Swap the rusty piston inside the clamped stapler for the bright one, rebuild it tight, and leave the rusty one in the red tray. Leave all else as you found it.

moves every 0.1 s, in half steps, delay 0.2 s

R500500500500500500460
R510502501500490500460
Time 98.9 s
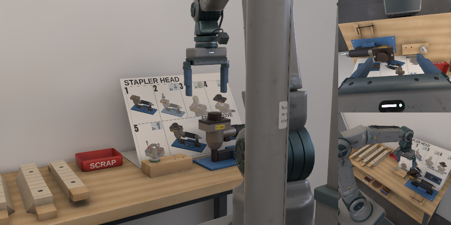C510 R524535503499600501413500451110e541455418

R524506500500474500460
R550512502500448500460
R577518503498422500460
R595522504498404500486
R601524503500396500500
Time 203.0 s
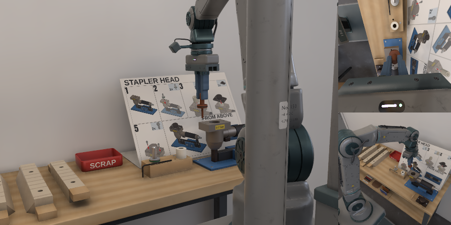C510 R515539512500600500452500588014e538458430

R392504479
R392504477
R392504477502500500500
R392502479
R392504479
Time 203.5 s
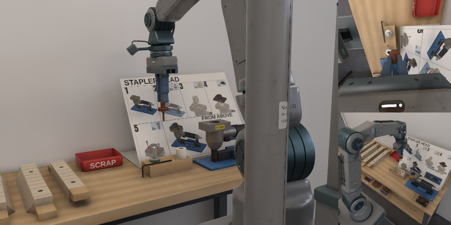C510 R486540506500600500452500588014e531460433

R392504485502498500500e457522534
R394506499504500496500
R406512530507500487500
R421520559512500479500
R436536572518500472500
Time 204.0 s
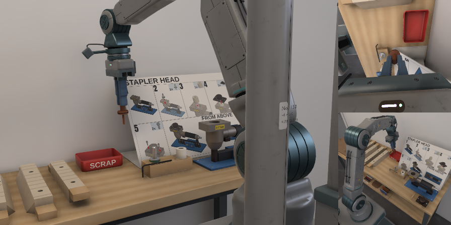C510 R457542505505600503451500587014e516467443

R450554565519500468500
R463576539517500468500
R477588514516500473500
R490572501512498481500
R494546497509498489500
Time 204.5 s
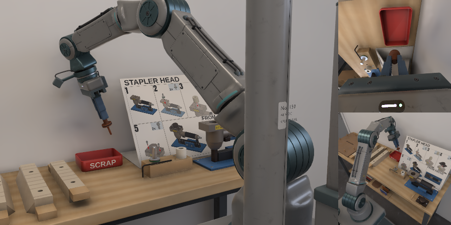C510 R444559518532593517452501588014e493487454

R498522498
hold
R502498500500500500500
hold
R500500500
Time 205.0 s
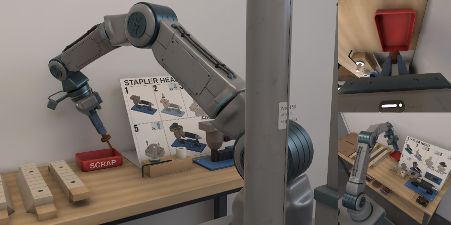C510 R444565518537591521451500587014e489489453

R500508498
R497520494
R493536493
R493544491
R495540490
R495528492
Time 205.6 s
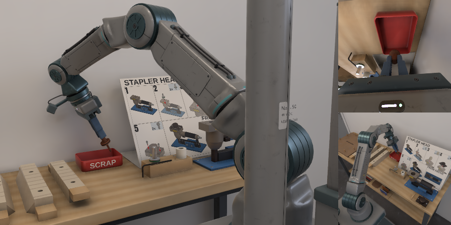C510 R443571517537591521451500587014e487491453

R496516496
R496508498498500504500
R492508495495500508500
R487508491493500511500
R483514489493500513500
